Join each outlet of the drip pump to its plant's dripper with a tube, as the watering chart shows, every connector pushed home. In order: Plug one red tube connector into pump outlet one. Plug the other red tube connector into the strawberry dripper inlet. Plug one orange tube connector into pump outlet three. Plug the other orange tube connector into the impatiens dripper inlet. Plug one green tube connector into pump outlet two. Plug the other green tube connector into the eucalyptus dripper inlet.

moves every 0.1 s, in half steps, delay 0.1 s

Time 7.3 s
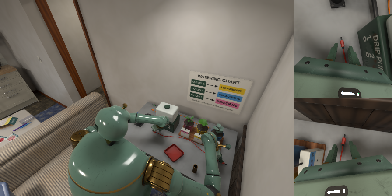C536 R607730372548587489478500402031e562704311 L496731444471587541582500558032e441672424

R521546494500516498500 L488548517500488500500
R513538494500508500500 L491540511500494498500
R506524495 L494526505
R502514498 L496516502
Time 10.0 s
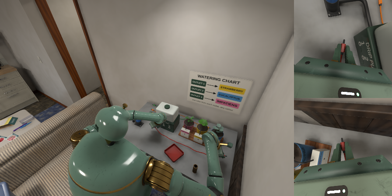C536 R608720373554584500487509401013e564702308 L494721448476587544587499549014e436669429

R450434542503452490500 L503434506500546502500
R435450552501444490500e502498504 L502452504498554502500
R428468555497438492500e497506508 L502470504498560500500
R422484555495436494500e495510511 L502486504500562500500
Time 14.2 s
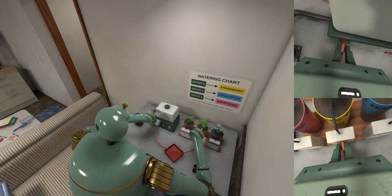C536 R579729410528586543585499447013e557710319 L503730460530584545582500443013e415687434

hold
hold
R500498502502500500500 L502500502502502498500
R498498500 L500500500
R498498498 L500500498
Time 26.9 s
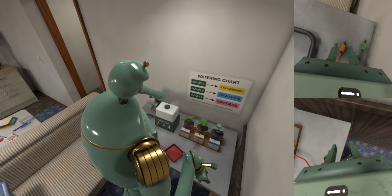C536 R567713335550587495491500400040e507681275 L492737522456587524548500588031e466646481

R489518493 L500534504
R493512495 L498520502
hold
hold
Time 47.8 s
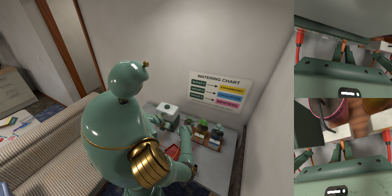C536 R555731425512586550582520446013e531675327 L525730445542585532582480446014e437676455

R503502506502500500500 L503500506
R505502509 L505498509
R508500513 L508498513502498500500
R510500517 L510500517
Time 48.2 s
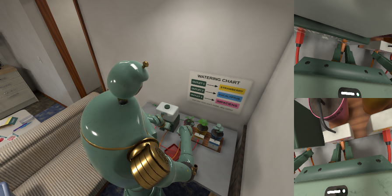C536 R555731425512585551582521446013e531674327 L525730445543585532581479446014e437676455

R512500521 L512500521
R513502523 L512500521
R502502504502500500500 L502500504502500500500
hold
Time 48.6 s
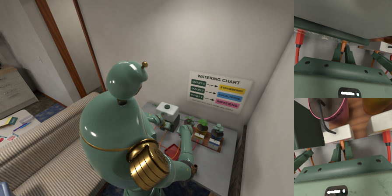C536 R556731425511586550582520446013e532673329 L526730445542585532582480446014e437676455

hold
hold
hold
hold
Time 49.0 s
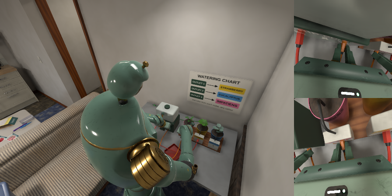C536 R556731425511586550582521447013e532674328 L526730445542585532582480446014e437676455

R500502504504502498500 L502500504502498498500
L500500504
R498502500 L500500502
R498502500500500500500
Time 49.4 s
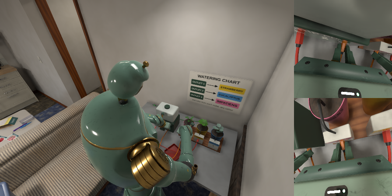C536 R556731425512585551582520446013e531674327 L526730445543584532582479446014e437676455

L498500500
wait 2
R496502498
R496502496
hold
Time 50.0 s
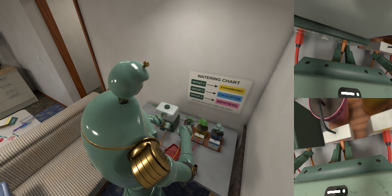C536 R556731425512585551582520446013e531675327 L526730445543584533582479446014e436676455

hold
hold
R498498500500500500500
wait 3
R498498498500500500516 L498498500500500500516
hold
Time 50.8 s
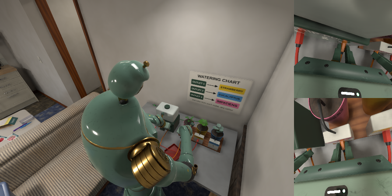C536 R556731425513585551582520446013e531675327 L526730445543584533582479446014e436676455

R500500500 L500498500
hold
R500498498 L500498498
R497490490 L496492496
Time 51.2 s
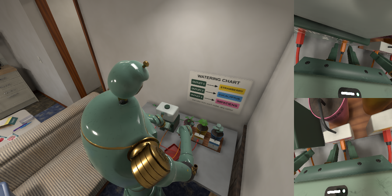C536 R555731425512585551582520446029e531675327 L526730445543584533582479446030e436676455

R494482481 L489482491500500502500
R495470470500502500500 L478472486498498504500
R499460458498508500503 L464466484499494506503
R507456437496516498500 L448466486499490512500
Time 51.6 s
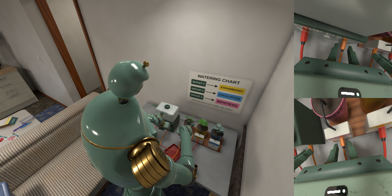C536 R555727421513585551581520445029e532676323 L523727444542585532582480447030e435676454

R512456416496526498500 L431468496504484520504
R520462397494534497500e482518428 L415472516513480527500
R525464388492538497505e476518428 L406474539526478531504
R527466382492542497500e476514430 L399468566540478532500
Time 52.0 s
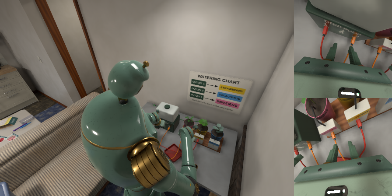C536 R558717401524587544569517429038e529680305 L507719444524588541590496457041e426678447

R525468382491542495500e474510435 L401460584550480531504
R525474382491542495500e471508439 L404448596558482528500
R524482378489544495500e467506439 L407440601563484525500
R522494375490544497500e463502438 L415432602564488517500
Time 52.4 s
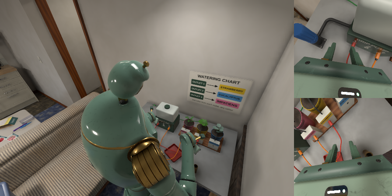C536 R563710377538587530545511411037e523682291 L486710462500569572592528473045e417676445

R518504375490544497500 L425430603561490509504e447458530
R514512376489546495500 L438434606556494498500
R508518380491546495500 L451444612547500489500
R502522391491542495500 L471462618532504480500
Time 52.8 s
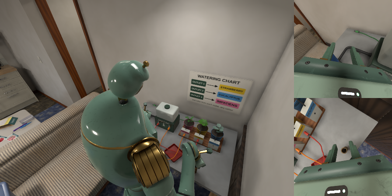C536 R566711354546588514519505402037e517681281 L473698481493539592592538491049e409668451

R496524412492534497500 L492486620513506476500
R495520438494524499500 L506512622495502476500
R496514462496516498500 L516536621481494476500
R496508484 L525556612467484480500
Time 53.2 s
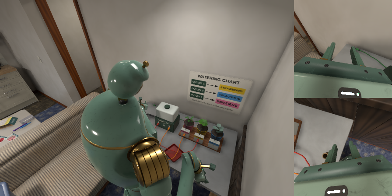C536 R566716334549587497493501400037e509679270 L471695509501529596597522492049e408647472

L532568603460478481500
L543576592453472479500
L553580578453468477500
L567580559455468479500
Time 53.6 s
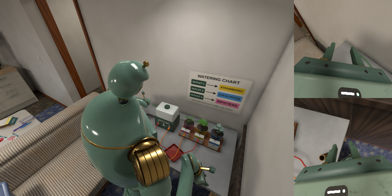C536 R565716333550587496491500400037e508679270 L477708529493551585600508503049e416649475

L575574540460470482500
L571562520468474486500
L559546507477482491500
L542532499486488498500
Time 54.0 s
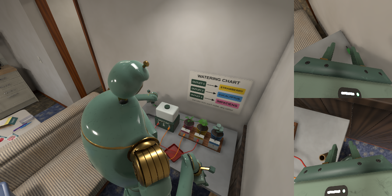C536 R566716333550587495491500400037e508679270 L491724539483575563596499528049e442662473

L524516495492494501500
L511506495
L504502498
L502500500500500498500
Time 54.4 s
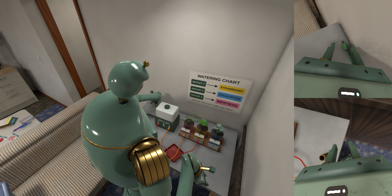C536 R566716333550587496491500400037e508679270 L495728539480579558595501532049e447663472

L500500500
hold
L500504500500500500495
L503512506
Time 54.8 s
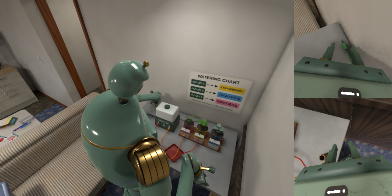C536 R565716333550587496491500400037e508679270 L496728539481579558595500532049e447663472

L507524509500502500488
L510538515
L510546515500504500500
L507542511
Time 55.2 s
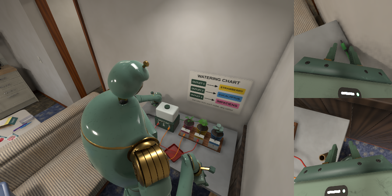C536 R565716333550587496491500400037e508679270 L497733541481579558595500531037e452663471

L503532506
L500520500
L497510494500496498500
L492504487496492498500
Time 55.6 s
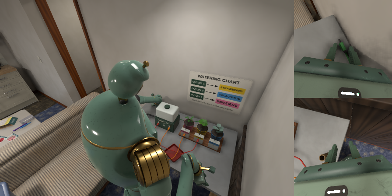C536 R565716333550587496491500400037e508679270 L497741543481579558595500530037e459664469

L487504477492486497497
L480504470485476494500
L480504468483472494500
L485504476485476496500
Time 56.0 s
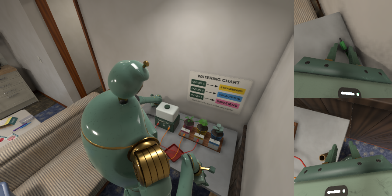C536 R565716333550587496491500400037e508679270 L495741540478582553592499540033e457664469

L492504487490484497500
L496504500494492499500
L499504506
L499504508
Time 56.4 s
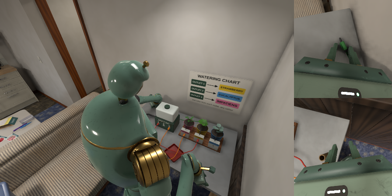C536 R565716333550587496491500400037e508679270 L494741537475586544586500551033e459664469

R500498502
L497504508
L497504506
hold
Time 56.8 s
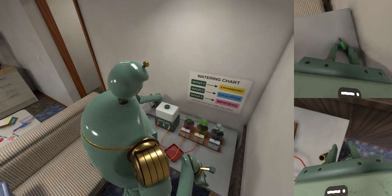C536 R565716333550587496491500400037e508679270 L494741537475587543586500551033e460663469

hold
L495502507500490500500
L493502507500480500500
L493500507500474502500
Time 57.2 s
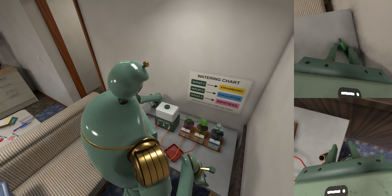C536 R565716333550587496491500400037e508679270 L493741538473587542584500555034e461663469

L492500503500476502500
L494500503500484500500
hold
hold
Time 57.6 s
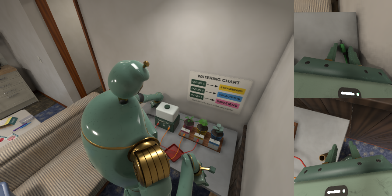C536 R566716333550587496491500400037e508679270 L492741538467587537575500566034e468661469

hold
R500500500 L496498504502500502500
L497498506502500502466
hold
L500500500
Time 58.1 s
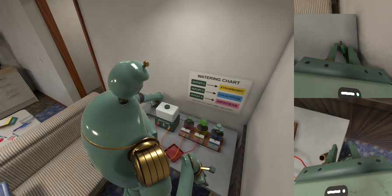C536 R566716333550587496491500400037e508679270 L492741539467586538575500566032e469660469

hold
L500498500500502500500
L498496502507514493500
L496490502515526486500
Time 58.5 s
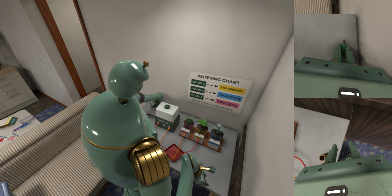C536 R566716333550587496491500400037e508679270 L492741539467586538576500566013e468660469

L492488501518534484500
L494474499522538483500
L498452496528542485500
L499432494533542488500
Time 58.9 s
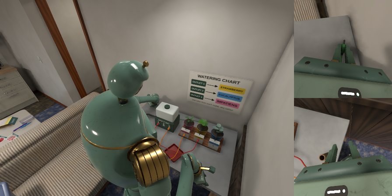C536 R565716333550587496491500400037e508679270 L491737540486582555588484546013e445664470

L502416496535538492500
L508404497536530494500
L512392497536522498500
L513378494536516500500
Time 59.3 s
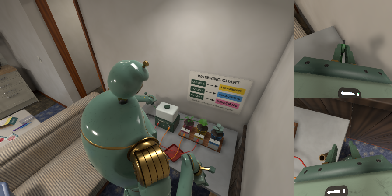C536 R565716333550587496491500400037e508679270 L492720538509566574595471515013e425657474

L513370492538512502500
L517360490541506503500
L521356490541500505500
L523354489541498505500
